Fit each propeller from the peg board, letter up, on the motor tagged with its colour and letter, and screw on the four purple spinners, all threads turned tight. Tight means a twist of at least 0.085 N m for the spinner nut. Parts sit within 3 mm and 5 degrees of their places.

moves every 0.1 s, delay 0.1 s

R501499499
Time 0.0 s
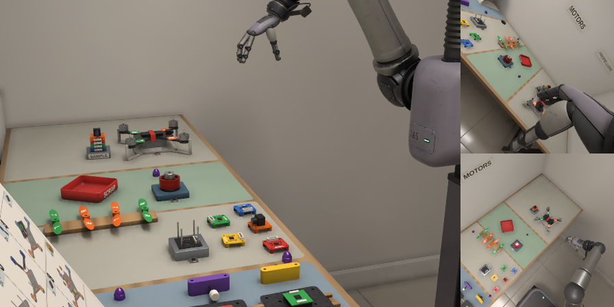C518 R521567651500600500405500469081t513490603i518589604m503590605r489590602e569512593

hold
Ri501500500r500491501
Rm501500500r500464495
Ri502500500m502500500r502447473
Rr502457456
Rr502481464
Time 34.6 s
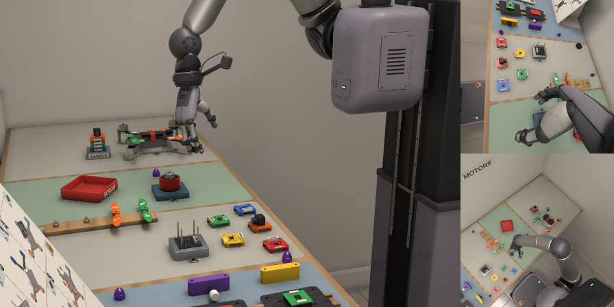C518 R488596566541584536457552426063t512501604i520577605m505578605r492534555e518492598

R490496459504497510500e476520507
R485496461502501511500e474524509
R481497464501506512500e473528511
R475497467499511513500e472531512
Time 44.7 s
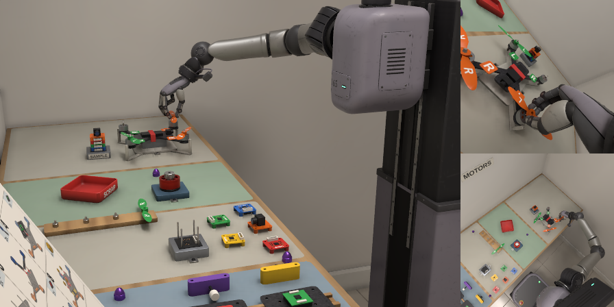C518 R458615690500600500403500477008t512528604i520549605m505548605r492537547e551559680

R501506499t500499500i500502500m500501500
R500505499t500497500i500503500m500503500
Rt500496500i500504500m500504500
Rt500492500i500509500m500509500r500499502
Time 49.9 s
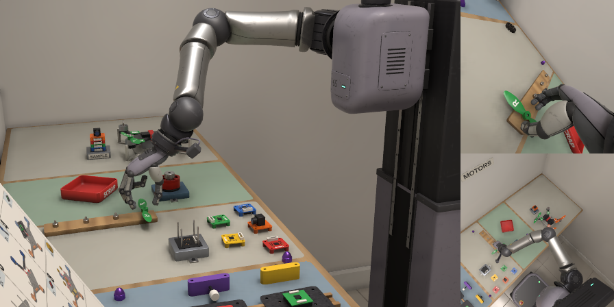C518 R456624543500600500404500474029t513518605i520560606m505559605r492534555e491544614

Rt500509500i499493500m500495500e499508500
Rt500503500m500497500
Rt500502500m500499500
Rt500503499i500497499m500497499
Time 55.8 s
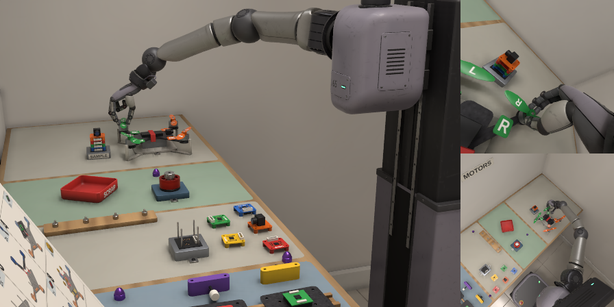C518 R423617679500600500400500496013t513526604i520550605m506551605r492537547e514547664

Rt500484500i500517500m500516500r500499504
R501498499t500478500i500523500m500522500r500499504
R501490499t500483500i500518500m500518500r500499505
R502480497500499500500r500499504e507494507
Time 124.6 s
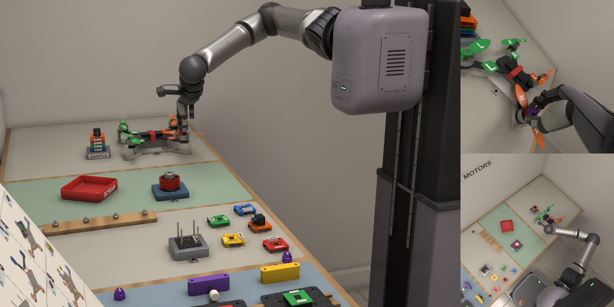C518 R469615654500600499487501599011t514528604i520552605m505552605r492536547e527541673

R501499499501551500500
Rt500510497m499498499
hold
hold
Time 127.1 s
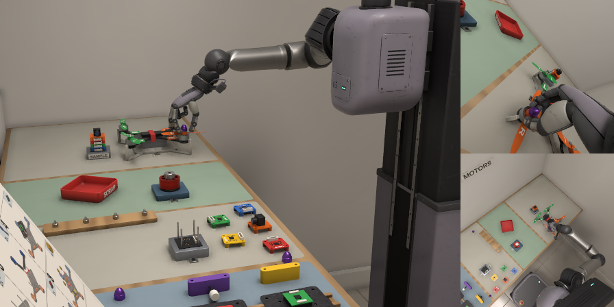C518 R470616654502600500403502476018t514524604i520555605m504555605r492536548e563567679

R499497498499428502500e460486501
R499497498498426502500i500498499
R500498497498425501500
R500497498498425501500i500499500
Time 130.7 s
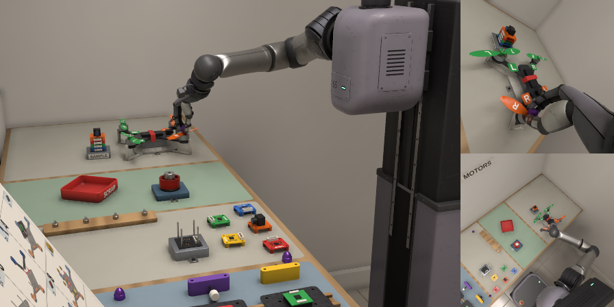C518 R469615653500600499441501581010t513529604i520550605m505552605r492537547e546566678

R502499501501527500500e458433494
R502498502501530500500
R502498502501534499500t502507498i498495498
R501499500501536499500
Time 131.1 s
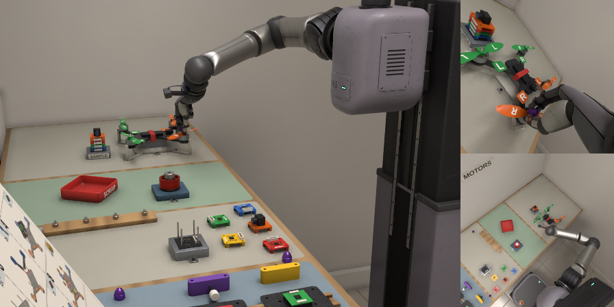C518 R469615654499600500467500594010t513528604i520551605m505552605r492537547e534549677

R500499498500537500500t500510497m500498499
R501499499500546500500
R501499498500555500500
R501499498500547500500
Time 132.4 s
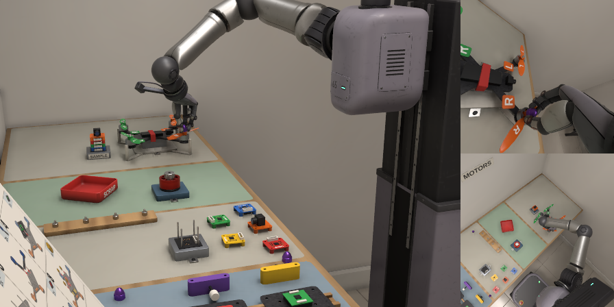C518 R469615654500600500547500588012t513527604i520551605m505551605r492537547e514532662

R501499500500467500500t500498500m500502500
R501499500500452500500i500501500e527509524
R501499499500452500500
R501499498500462500500
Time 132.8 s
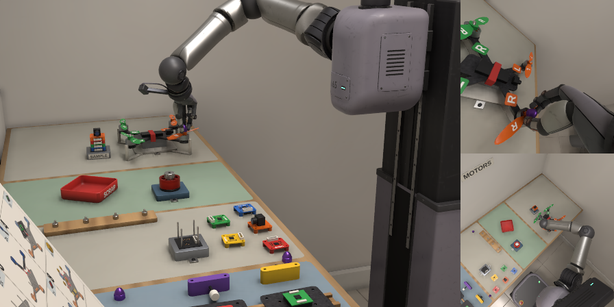C518 R469615654500600500521500598016t513524604i519553605m505553605r492537547e518532665

R501499498500473500500
R501500498500479500500
R501500499500481500500i500501500m500501500r500499502e521524515
R500500500500481501500t500499500m500502500r500498505e531552520
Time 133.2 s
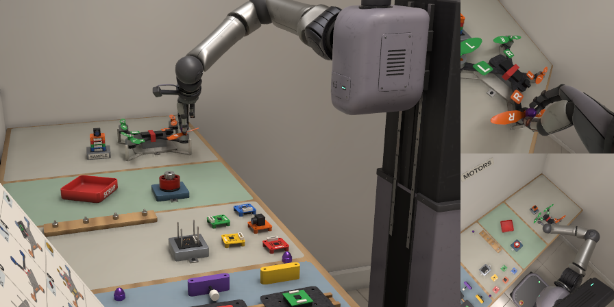C518 R469615654501600500485500599017t513524605i520554605m505553605r492537547e526536672

R500500498500481501500i500501500r500498505e538574517
R500501497500479500500i500501500r500499505
R500500496500467500500r500499504
R501500498500453500500
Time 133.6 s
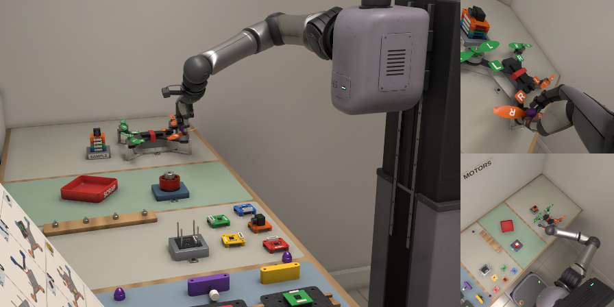C518 R469615654500600499464501593019t513523604i520555605m505555605r492534552e536554677

R502499501501441500500e565547502
R503497504501435501500m501499500r500500501
R502497504502431502500m501498500e556521498
R501498503501428502500e542507499
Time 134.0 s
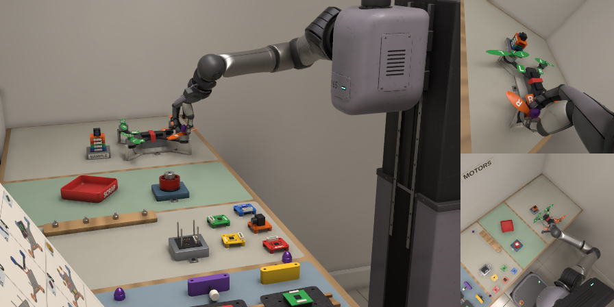C518 R469616653502600498420502560020t513523604i520555605m505557605r492534555e553569678

R500498502501427502500m500498500
R499498501500428502500e507489504
R499497501500428502500
R498497500500428502500
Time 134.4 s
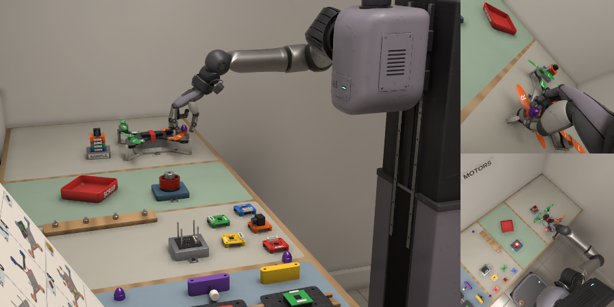C518 R470616654503600500401503486020t513523604i520555605m505556606r492534555e563569678

R498497499499426502500e463487502
R499498498498425502500
R499498497498424501500m500499499
R500497497498424501500
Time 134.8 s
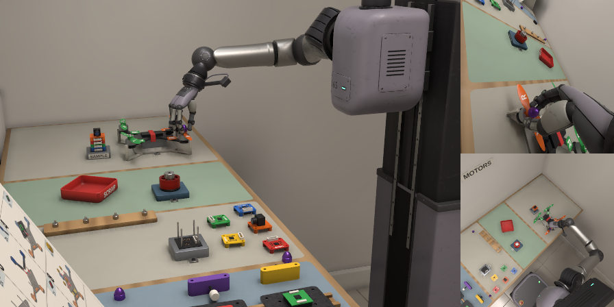C518 R470616654502600502440502420019t513523604i520555605m505555606r492534555e554565679

R500496500499425501500
R499495502499427501500m500501500
R498496501499441501500t499500500i501501500
R498496498498462501500
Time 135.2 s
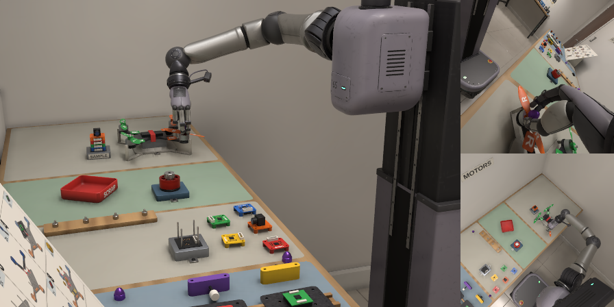C518 R470616654501600502517501402019t513523604i520555605m505555605r492534555e532547676

R498498496
hold
hold
hold
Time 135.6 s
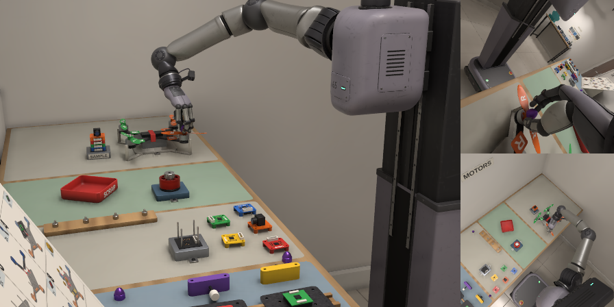C518 R469615654500600500548500412020t512523604i520556605m505556605r492534555e521540669

hold
Re503504502
Re504509504
Re505515506
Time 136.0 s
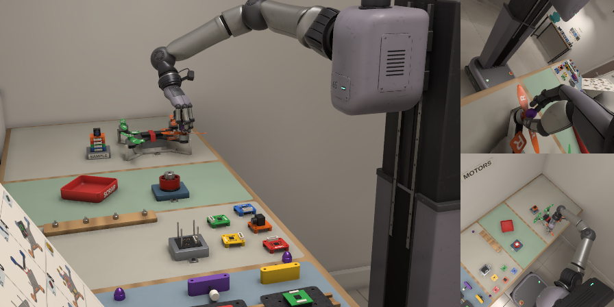C518 R469615654500600500549500413020t512523604i520556605m505556605r492534555e521540669

Re506515506
Re505515506
R501499500
hold
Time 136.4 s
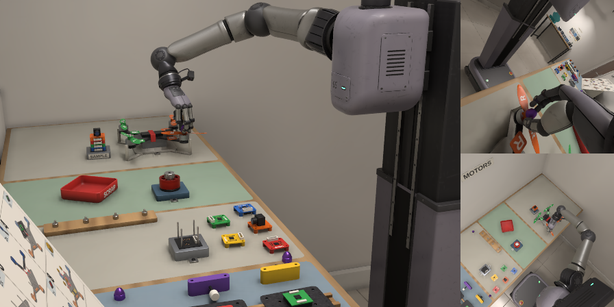C518 R469615654500600500548500413020t512523604i520556605m505556605r492534555e523544671

hold
hold
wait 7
Rt500505500i499495500m500496500
R501499500
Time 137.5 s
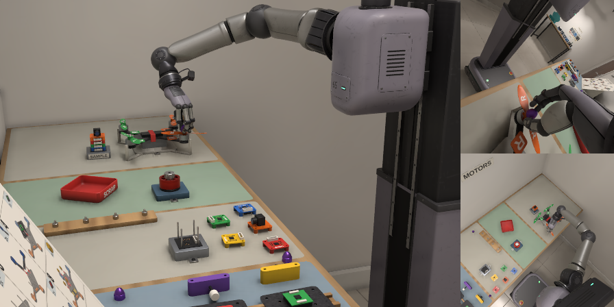C518 R469615654500600500548500412020t512523604i520556605m505556605r492534555e524545671

R501499500501504500500t500502500i500497500m500498500
R501499499501511500500t501504499
R501499499501529500500t501508498i500498499m500498499r500500498
R502499499500549500500t501511496i499497498m500497498
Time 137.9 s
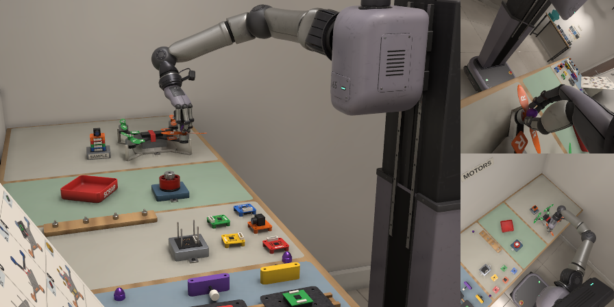C518 R469615654500600501545500411014t512526605i520552605m505553605r492534555e525546672

R502499499500564501500r500500497
R502499499499571501500t502511497i499495499m500495499
R501498498499574501500t503510497r500500498
R501498498499574501500m499494498r500500498
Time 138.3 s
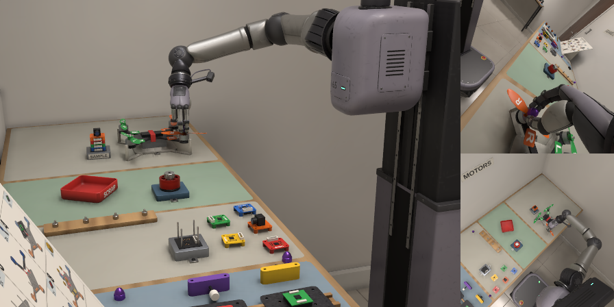C518 R469616654500600502488502401011t511528604i520552605m505553605r492534552e540552679

R501498499499571501500r500500498
R501498499500566501500
R501499499500563502500m500494498r500500498
R501499499500561502500e520507499
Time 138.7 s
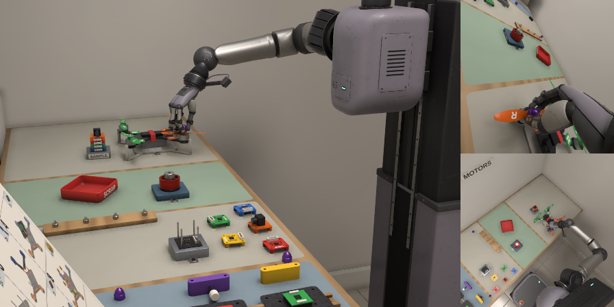C518 R469615654502600501422502437011t512529604i520551605m505553605r492534550e557558681

R501499499500560502500e510515497
R500499499500563502500t502508498i499494498r500501499
R500499499500568502500
R500498499501572502500
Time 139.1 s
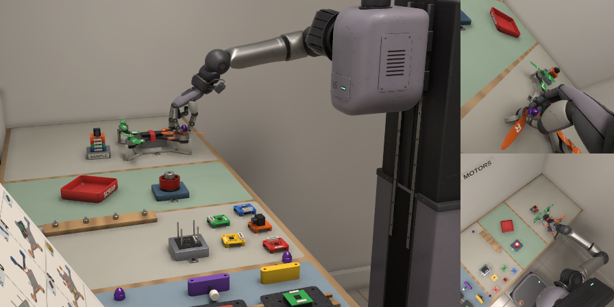C518 R470615654502600500400502498011t512529604i520552605m505553605r492534548e562561681

R500498499501574502500
R500499500502575501500r500501499
R500499500502576501500
R500498501503576500500
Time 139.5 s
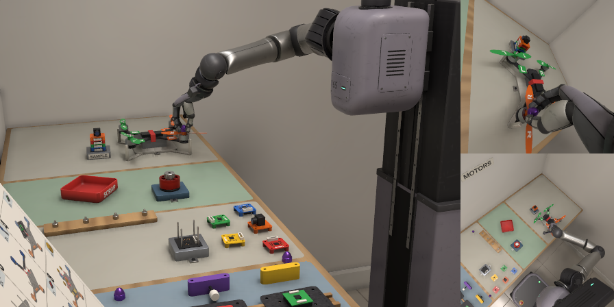C518 R469615653501600498427502568011t512529604i520552605m505553605r492535548e549558680

R501498501503576499500
R501498501503576499500
R501498501503573499500
R501498500502555500500
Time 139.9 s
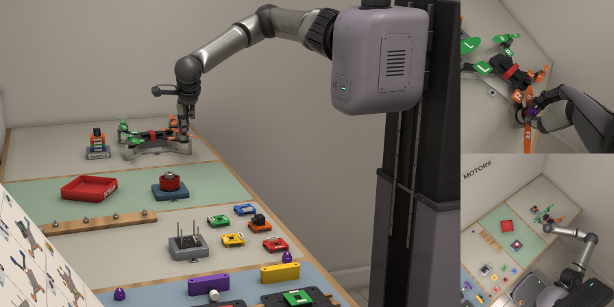C518 R469616654500600498500502600011t513528604i520551605m505551605r492536547e526544673

R501498499502533500500t500511497m500497499
hold
hold
hold
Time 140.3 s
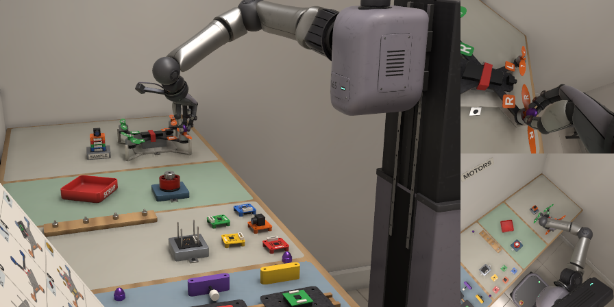C518 R469615654500600500546500589011t512527604i520551605m505551605r492536547e517540666

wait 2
R502499500t500505498i499498499m500498499
R502499500500498500500t500501500i500499500m500499500
R502499500500493500500t500499500i500501500m500501500
R502499500500485500500t500498500i500503500m500503500
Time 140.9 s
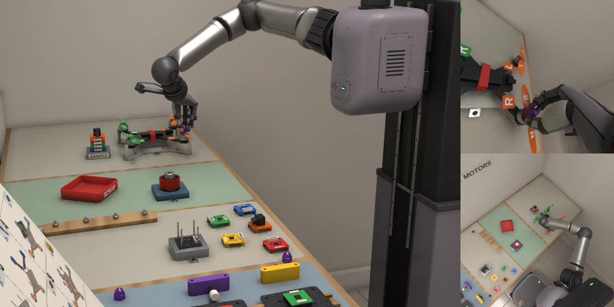C518 R469615654500600501547499588012t512527604i520551605m505551605r492536547e516540666

R501499500500465500500t500498500i500504500m500504500
R501499500499445500500m500502500
R501499499499429500500t500499500i500501500m500501500
R501499498499422500500
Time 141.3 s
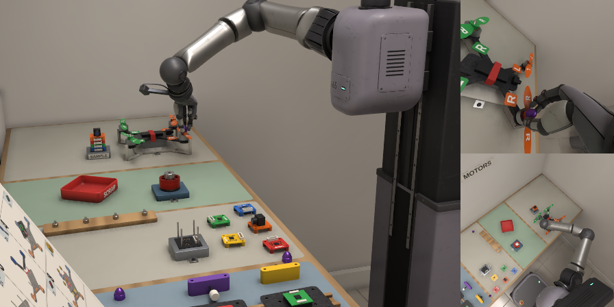C518 R469615654500600500519500598019t512523605i520555605m505555605r492536547e521541670

R501499496500419501500t500500499e582559529
R501499497501418501500e585558518
R501498499502418502500r500499503
R501498501502419502500t500499500
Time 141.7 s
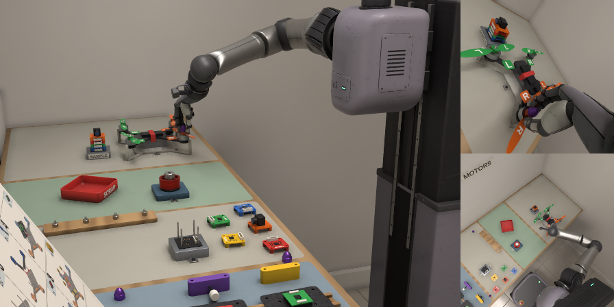C518 R469616653502600498438503579019t512523604i520555605m505555605r492536547e544557679

R500498502502423502500
R500498502501429503500
R499498501500433503500
R498498500500436503500
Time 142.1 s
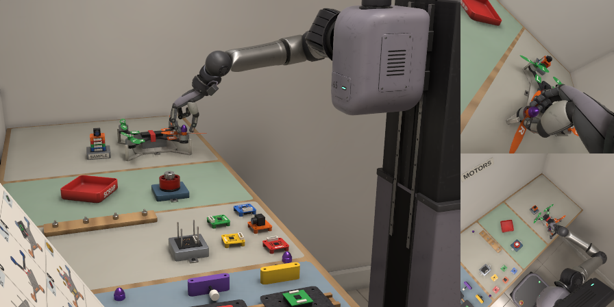C518 R470616654503600500400503506020t512523604i520555605m505555605r492535550e561563680

R498498500500436502500t501499501
R498498499500433502500
R499498498499428501500t501500501i500499500
R499498498498423501500m501500500
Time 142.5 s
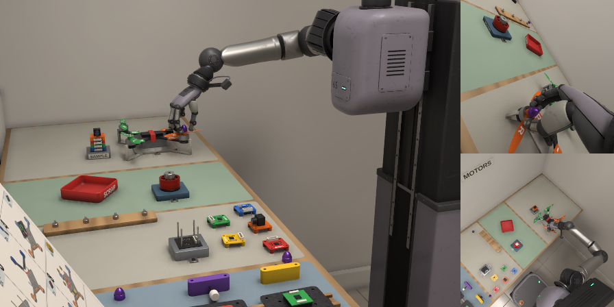C518 R470616655502600501420502441021t512522605i520555605m505555605r492535550e558560681

R500498497498420501500m501500500
R500498498498418500500
R501498498499418500500t500502499
R501498498499435500500
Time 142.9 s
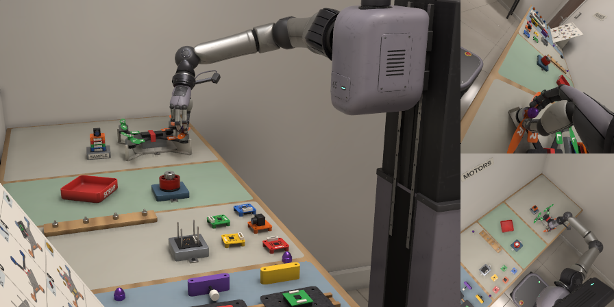C518 R469616654500600501490501400021t512521605i520555605m505554604r492535550e539552679

R500498498499459500500t500503499
Rt500501500m500501501
Rt500499500i500501500r500500501
Rt500499500r500499503
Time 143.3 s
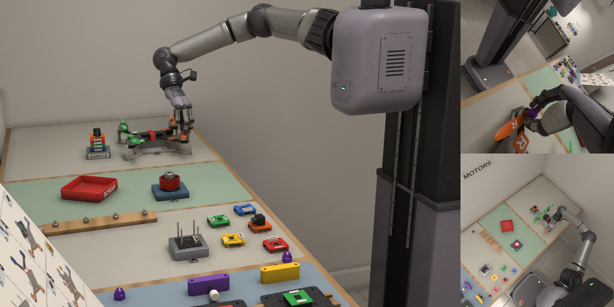C518 R469615654500600500545500411018t513524604i520555605m506555605r492535550e524545672

Rr500499504
Rt500502500i500499500m500498500r500499504
R500498499
Rt501507499i499497500m500497499r500501500
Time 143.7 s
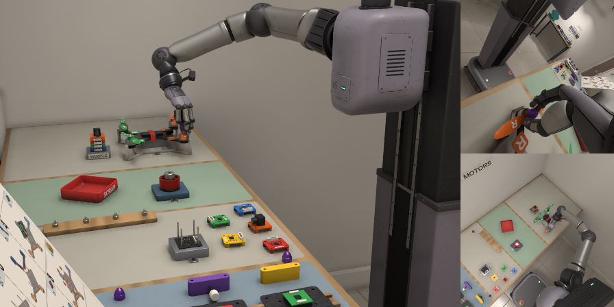C518 R469615654500600500547500412019t513523604i520555605m505555606r492534554e524544671

R500498499500503500500t500504500i500496500m500497500r500500501
R500498499500507500500t500503499i500499499m500498499
R501499499500523500500t500506498i500498499m500496498r500500499
R501499499500543500500t501510497i499497499m500495498r500500497
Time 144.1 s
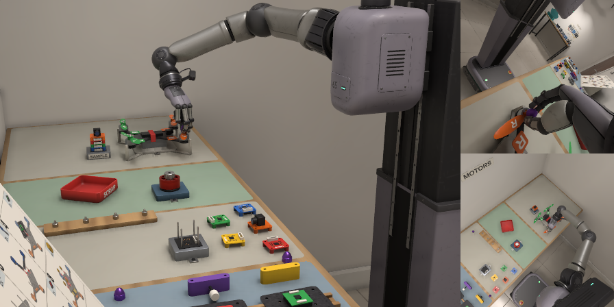C518 R469615654500600500544500410014t513526605i520552605m505553605r492534555e524544672

R502499499500560500500
R502499499500569501500r500500498
R501499498500573501500t501506499r500500498
R501499499500575501500t502507498m499495498r500500498
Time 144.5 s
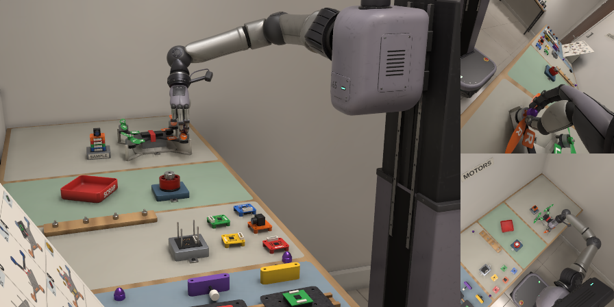C518 R469615654501600501493501400012t512528604i520552605m506552605r492534552e539553678

R501499499499573501500t502508497m499494498r500500498
R500498499499569502500t503509497i500497499r500500498
R500498499499565502500r500500498e533503501
R500498499500564502500t504508498i499497499r500501498e523514497
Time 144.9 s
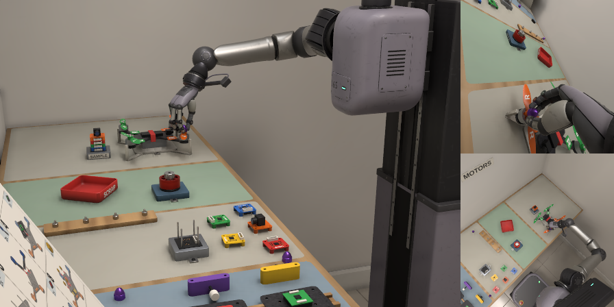C518 R469615654501600501424502435011t511528603i520551605m505553605r492534550e557561681

R500499499500565501500m500493497
R500499499500568501500
R499498499500572502500
R499499500501574502500i499496499m500492497r500501499e463500498
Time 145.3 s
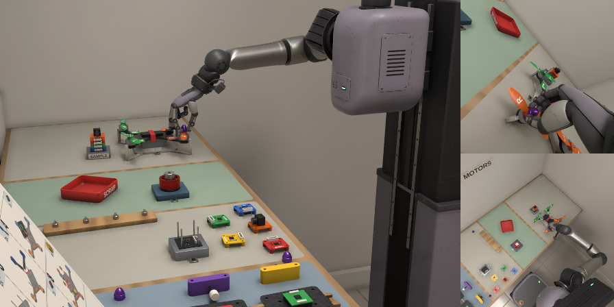C518 R470615654502600500400502498011t513529603i520552605m505553606r492535548e562564680

R499499500501576502500
R500499500501576501500
R501498502502576501500t501506498i499498499m499490496
R503497503503576500500
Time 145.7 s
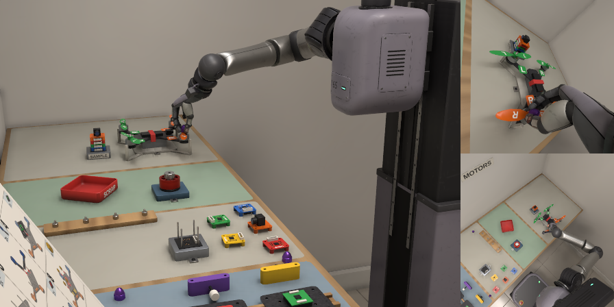C518 R469616653501600498429502570010t514530603i520550604m506554606r492536547e548561679

R504497504504577499500t499505499m499491497
R504497503503577499500i500500501m500489495
R503497501503573500500t499507498i500498500m500492497
R501497499502553500500t500510496m500496498
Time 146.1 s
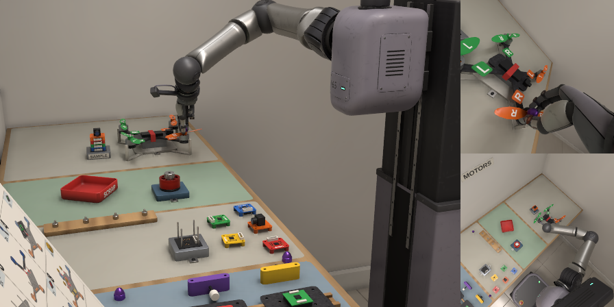C518 R469616654500600499512501599011t513527605i520551605m505550604r492536547e520538668

R500498499501531500500m500498499
hold
hold
hold
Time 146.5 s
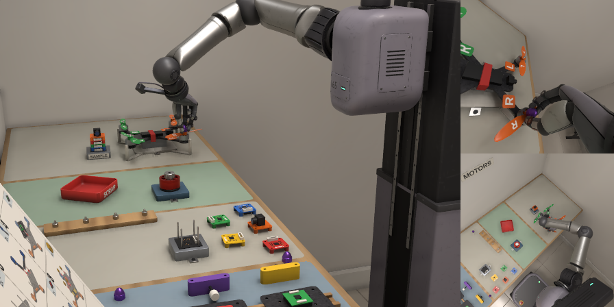C518 R469615654500600500546500589011t511527604i520551605m505550604r492536547e516536664

hold
Rt502508498i499498499m500497499
R501499499500499500500t501502500i500499500m500499500
R501499499500494500500t500499500i500501500m500501500
R501499499500487500500t500498500i500502500m500502500e507505507
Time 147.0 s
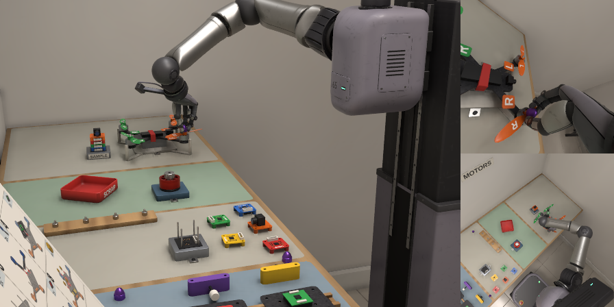C518 R469615654500600500547500588012t511526604i520551605m505551604r492536547e515536664

R501500499500473500500i500502500m500502500
R501500499500459500500
R501500499500449500500
R502500499500444500500
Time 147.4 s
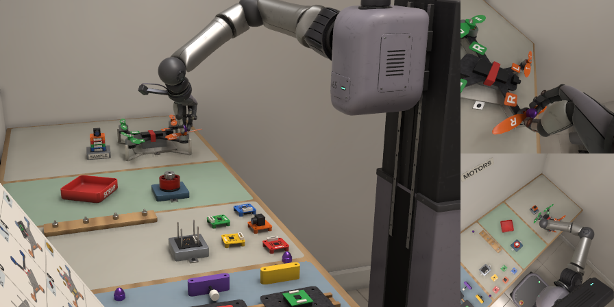C518 R469615654500600500525500597016t511524604i520553605m505553605r492536547e519537667

R501500498500443500500
R501500497500445500500e564569526
R500499497500460501500
R500498499501477501500i500501500m500501500r500499502
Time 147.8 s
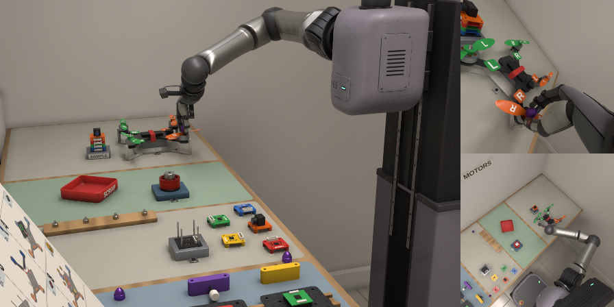C518 R469616654501600499465501594017t511524604i520554605m505553605r492536547e535551677

Ri500501500m500501500
hold
Rt501500500m500501500r500499503
Rt501499500r500499505
